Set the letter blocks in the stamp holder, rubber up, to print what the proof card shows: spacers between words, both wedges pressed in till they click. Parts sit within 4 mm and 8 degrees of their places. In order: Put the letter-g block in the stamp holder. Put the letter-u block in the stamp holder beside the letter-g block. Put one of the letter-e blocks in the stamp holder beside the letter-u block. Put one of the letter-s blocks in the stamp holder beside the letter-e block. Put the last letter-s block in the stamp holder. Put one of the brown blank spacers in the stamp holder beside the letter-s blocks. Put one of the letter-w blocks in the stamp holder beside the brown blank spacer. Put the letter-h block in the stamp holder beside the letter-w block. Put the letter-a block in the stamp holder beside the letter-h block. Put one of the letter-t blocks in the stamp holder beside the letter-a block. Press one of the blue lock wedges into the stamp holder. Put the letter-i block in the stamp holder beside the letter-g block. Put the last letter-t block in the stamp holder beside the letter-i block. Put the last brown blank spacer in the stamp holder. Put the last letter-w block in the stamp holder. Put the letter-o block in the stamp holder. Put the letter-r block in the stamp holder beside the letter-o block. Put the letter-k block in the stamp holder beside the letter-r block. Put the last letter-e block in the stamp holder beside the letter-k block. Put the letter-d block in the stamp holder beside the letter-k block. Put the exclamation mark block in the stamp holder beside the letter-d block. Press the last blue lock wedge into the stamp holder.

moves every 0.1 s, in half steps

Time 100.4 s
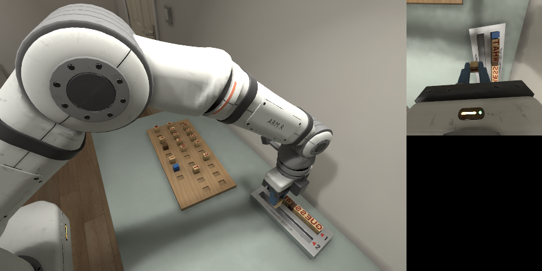C540 R555621323500600500585500553019e476519298

R588502425501494498500
R580506431501494498500
R566514443501494498500
R545520462
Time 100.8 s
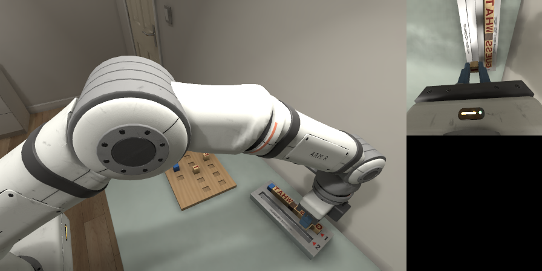C540 R570623310501600501583499556019e485528291

R525522479498498499500
R511518491
hold
hold
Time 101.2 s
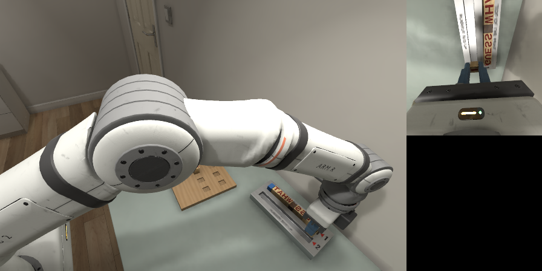C540 R572626308501600500582500557019e488532290

hold
hold
R500512500
R498526499
R498532499
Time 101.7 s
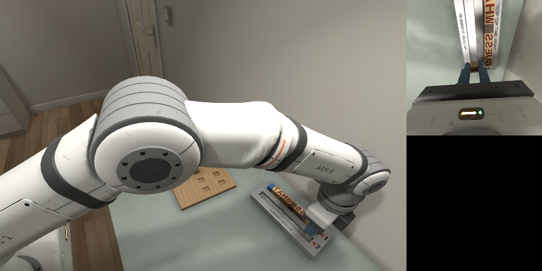C540 R572628308501600500582500557019e488533290

R500526500
R500522500
R501522498
R501518496
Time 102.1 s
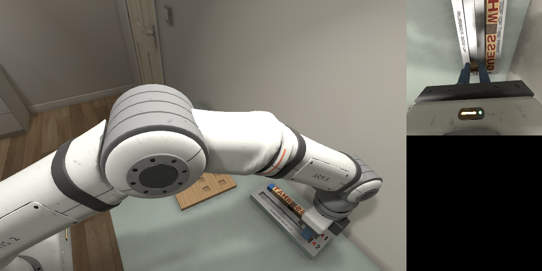C540 R572634308501600500582500557019e490536291

R504512495
hold
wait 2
R500502500500500500510
R500502500500500500504
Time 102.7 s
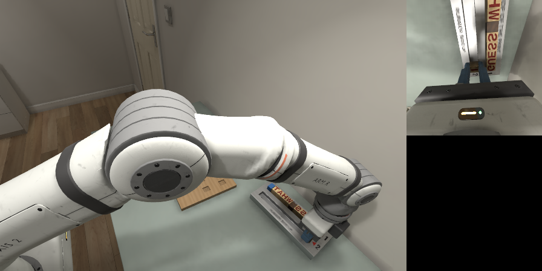C540 R573635307501600500582500557019e490537290

hold
hold
R498488499501500498504
R497468501
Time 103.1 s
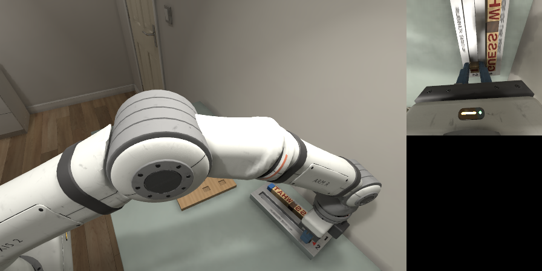C540 R573635307501600500582500557023e490536290

R483452514
R456450533499502502500
R432462552499504502505
R416480562500506500500
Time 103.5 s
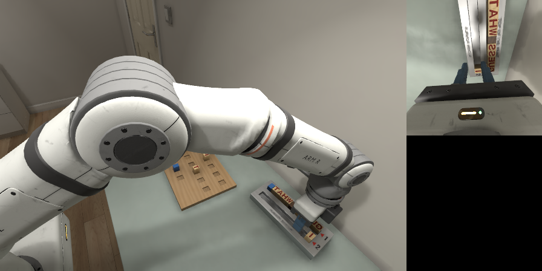C540 R565626313501600500583499556032e484527293

R413494565
R410498566501504503500
R410498566501504503500
R410500566499506502500
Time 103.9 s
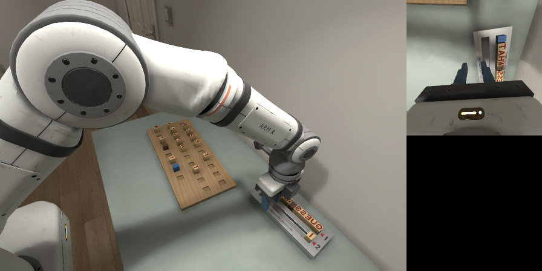C540 R547625327501600500585499553032e474517299

R410500566500506500500
R410500566
R412498567501504503500
R412498567499504502500
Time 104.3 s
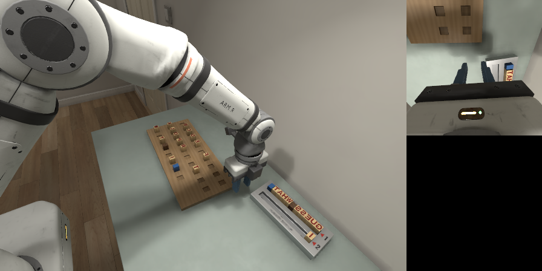C540 R529625341501600500587499550032e464510305

R410500566499506502500
R410500566
R410500566502504501500
R413502565502504501500
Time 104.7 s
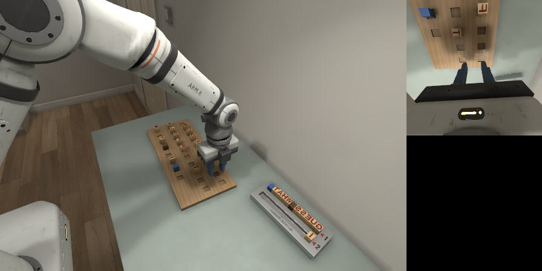C540 R511625354500600499588500547032e455507312

R421506559499506502500
R435516547499506502500
R456522533
R476522518
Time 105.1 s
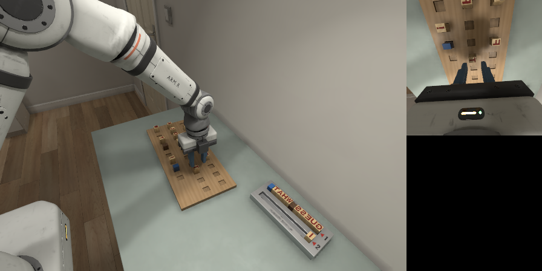C540 R498628365500600499590500544032e449506317

R491516508
hold
R500502500
hold
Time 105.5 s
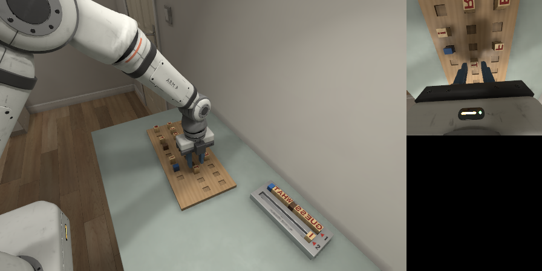C540 R497630366500600499590500544032e450507319

hold
R500512500
R500526500500500500496
R500532500
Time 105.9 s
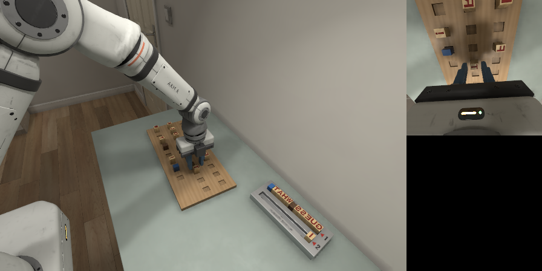C540 R497634366500600499590500544032e450508319

R500526500
R501514498
hold
R500500500
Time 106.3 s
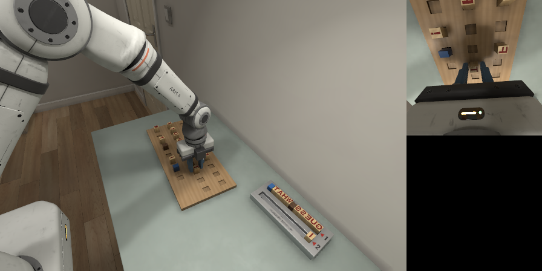C540 R497636365500600499590500544028e452510321

R500500500500500500484
hold
hold
hold
R498496499
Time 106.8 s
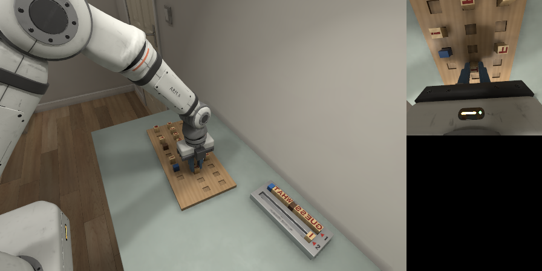C540 R497636366500600499590500544019e452510321

R500484500500500500490
R501466498
R511440493
R522424484500496500500
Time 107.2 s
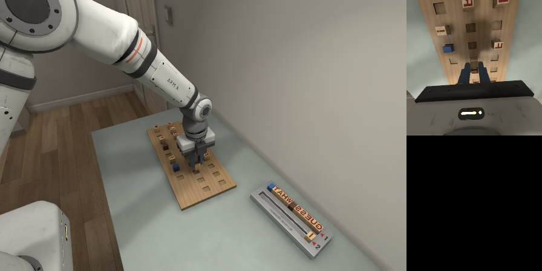C540 R498628365500600500590500544019e450507318

R549438465
R573464447500496500500
R589488435500496500500
R592496432500494500500
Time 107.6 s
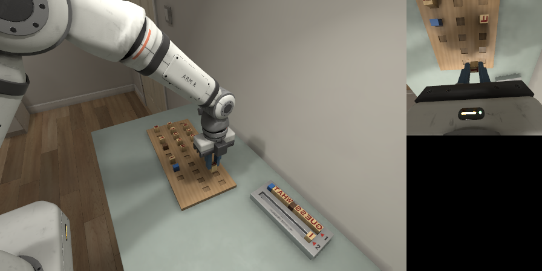C540 R513621354500600500588500547019e453505311

R592500432499494497500
R592500432499496497500
R592500432499496497500
R592500432500496500500
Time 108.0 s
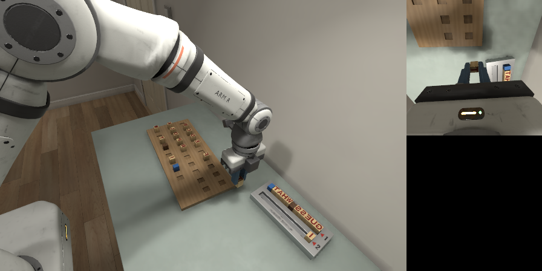C540 R532621340500600500586500550019e462509305

R592500434500494500500
R592500434
R592500434499496497500
R590500432501496498500
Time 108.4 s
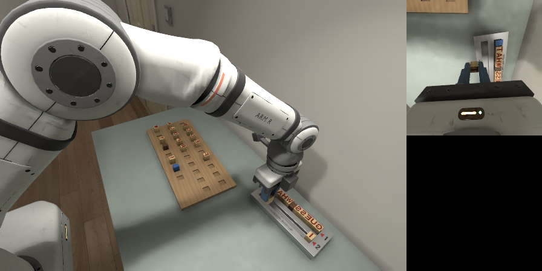C540 R550621326500600500585500553019e473516299

R590500434501494498500
R587502437
R575512446499496497500
R559520458498496499500
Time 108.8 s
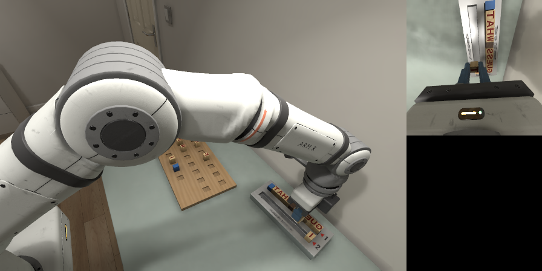C540 R567623314501600500583499556019e483525293

R535522473500496500500
R517520486
R506512495
hold
